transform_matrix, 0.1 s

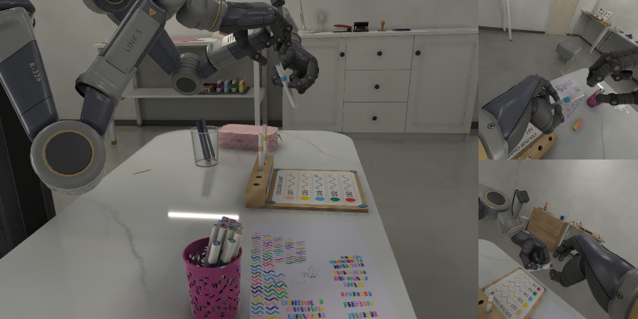R 483 48 340, 37 45 -81, 81 27 52, 26, tips 15 27 124, 24 67 125, 6 67 125, -10 40 66, -21 39 60. L 510 91 264, -39 -72 -57, -91 39 13, 1, tips 15 -35 106, 18 -56 109, 7 -45 64, -10 -42 57, -22 -41 52. Base. Camera 550 -766 404, -16 93 -33, 99 15 -3
right matrix: -0.454 0.809 0.373 0.483 0.850 0.268 0.453 0.048 0.267 0.522 -0.810 0.340; gripper: 0.026; thumb: 0.015 0.027 0.124; index: 0.024 0.067 0.125; middle: 0.006 0.067 0.125; ring: -0.010 0.040 0.066; little: -0.021 0.039 0.060
left matrix: -0.133 -0.911 -0.390 0.510 -0.570 0.392 -0.722 0.091 0.810 0.126 -0.572 0.264; gripper: 0.001; thumb: 0.015 -0.035 0.106; index: 0.018 -0.056 0.109; middle: 0.007 -0.045 0.064; ring: -0.010 -0.042 0.057; little: -0.022 -0.041 0.052
base: 0.000 0.000 0.000

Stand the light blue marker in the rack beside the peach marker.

right matrix: -0.444 0.856 0.264 0.490 0.799 0.245 0.550 0.043 0.406 0.455 -0.793 0.338; thumb: 0.015 0.026 0.124; middle: 0.007 0.068 0.125
left matrix: -0.134 -0.911 -0.390 0.510 -0.571 0.392 -0.721 0.091 0.810 0.126 -0.572 0.264; gripper: 0.000; thumb: 0.016 -0.039 0.104; index: 0.020 -0.051 0.106
